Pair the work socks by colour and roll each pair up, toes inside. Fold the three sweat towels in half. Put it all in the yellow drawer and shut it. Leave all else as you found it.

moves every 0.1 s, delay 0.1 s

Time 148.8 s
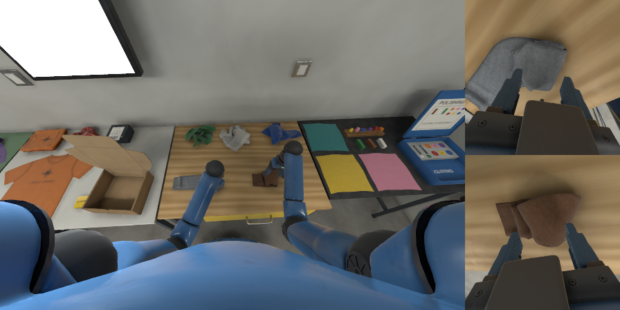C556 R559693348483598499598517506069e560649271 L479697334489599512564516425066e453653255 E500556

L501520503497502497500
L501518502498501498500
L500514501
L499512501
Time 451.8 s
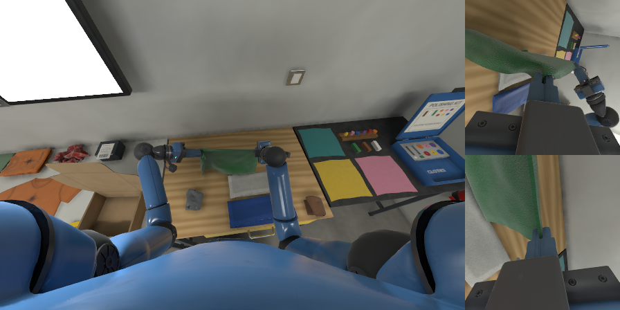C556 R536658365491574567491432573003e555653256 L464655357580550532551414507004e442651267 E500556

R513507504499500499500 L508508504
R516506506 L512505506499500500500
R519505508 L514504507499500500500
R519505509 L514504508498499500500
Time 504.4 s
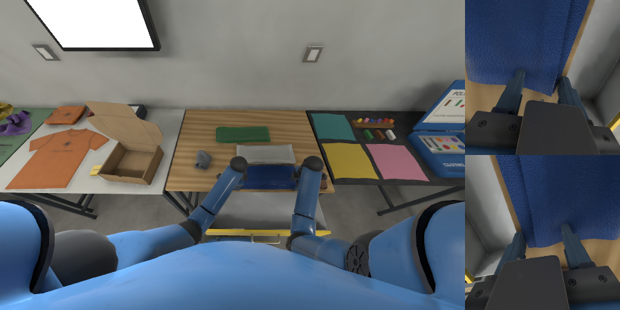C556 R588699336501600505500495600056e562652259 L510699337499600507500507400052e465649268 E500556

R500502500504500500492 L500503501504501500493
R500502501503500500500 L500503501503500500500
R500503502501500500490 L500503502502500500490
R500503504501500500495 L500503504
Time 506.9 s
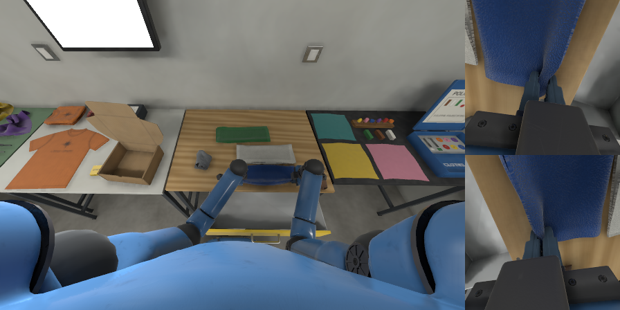C556 R588699341500598520501480598008e561653256 L510699342500598521499521402014e463650266 E500556

R500501501
L500501500
hold
hold
R499495501501500500500 L500496500501500500500
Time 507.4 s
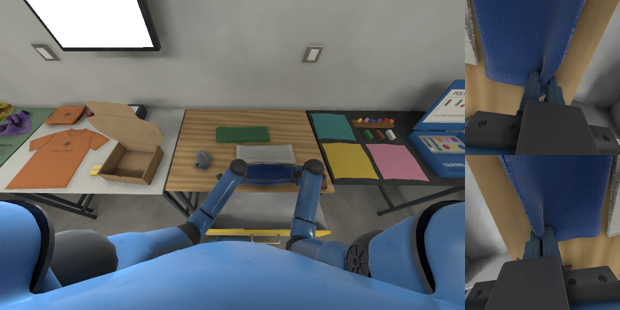C556 R588699341500598520501480598008e560653255 L510699342500598520499520402014e463650266 E500556

R499489501502500500500 L501490500502500500500
R499483501503500500500 L501483500503500500500
R499477500504500500500 L501477499504500500500
R499474499504500499500 L500474497505500500500
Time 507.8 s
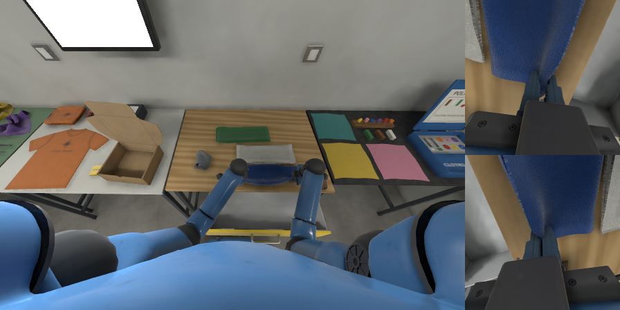C556 R588694341501597523501477597007e560653254 L510694342500597523499523403013e463650264 E500556

R500474497504501497500 L500474496505500501500
R500474495505501496500 L500475495505500501500
R500475493505501496500 L500476494504500500500
R500478491504501496500 L500478491504500500500
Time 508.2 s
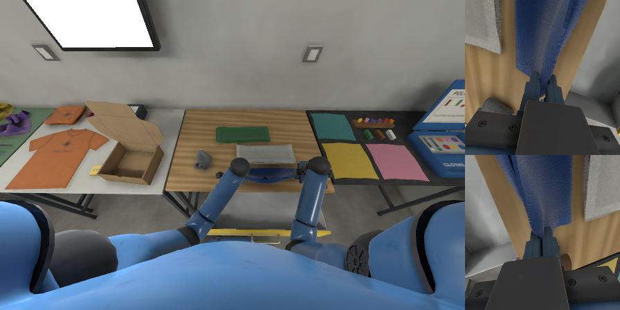C556 R588681339505595530500470595007e559653251 L510682340499595531499531405013e462651262 E500556

R500480488504502496500 L500480488503500500500
R500482484503502496500 L500482483502500500500
R500484480502502495500 L500484480502500500500
R500489478502502495500 L500489478502500500500
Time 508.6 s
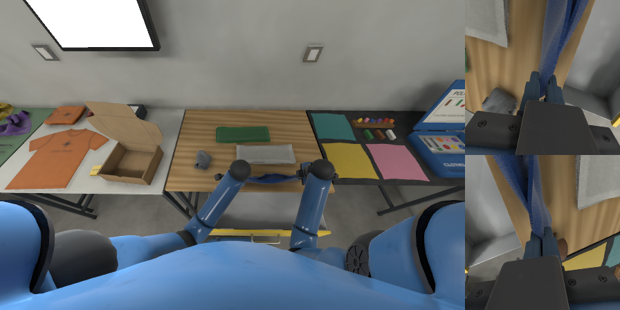C556 R588674334511593534501466594007e557653246 L510674335500594535499535406013e461651260 E500556

R500495477501501495500 L500495477
R500500477501501495500 L500500477
R500504477500502496500 L500504477500500500500
R499505481500502497500 L500505481
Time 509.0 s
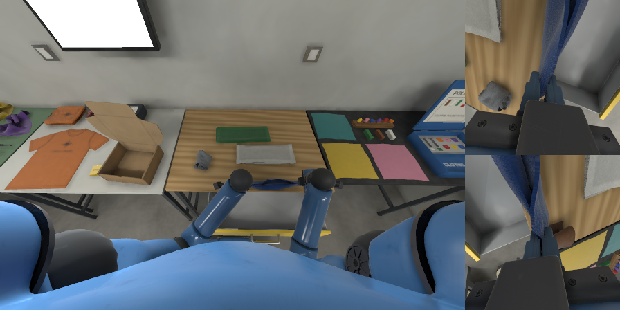C556 R588671325519591536500464593007e554653236 L510671325500593537499537407013e458652254 E500556

R500505487500501497500 L500505487
R500503494 L500503494
hold
L500501500
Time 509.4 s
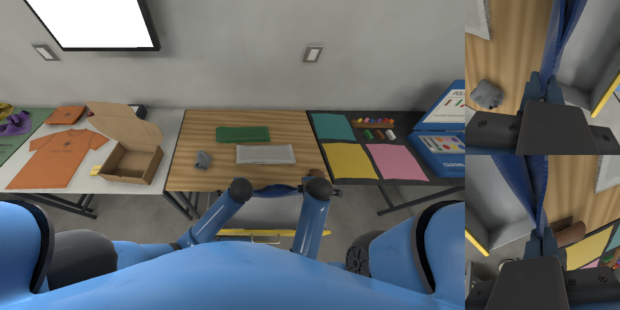C556 R587673319523591535500464593007e551652228 L510673319500593537499537407013e455653251 E500556

hold
hold
R500500499
L500499500
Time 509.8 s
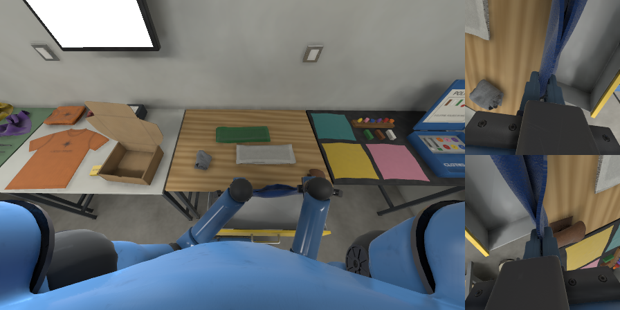C556 R587673318523591535501464593007e551652228 L510673318500593537499537407013e455653251 E500556

hold
hold
hold
hold
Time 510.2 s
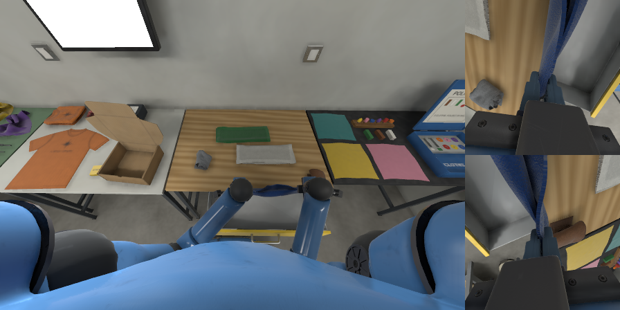C556 R587673318523591535501464593007e551652228 L510673319500593537499537407013e455653251 E500556

hold
hold
hold
hold
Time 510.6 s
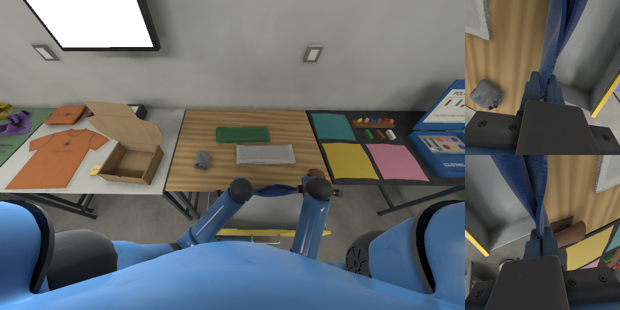C556 R587673318523591535501464593007e551652228 L510673319500593537499537407013e455653251 E500556

R500501494500500498500 L500501493
R500502487500501497500 L500503486
R500505484499502495500 L499506484499500500500
R500509484498502494500 L499510485498500500500
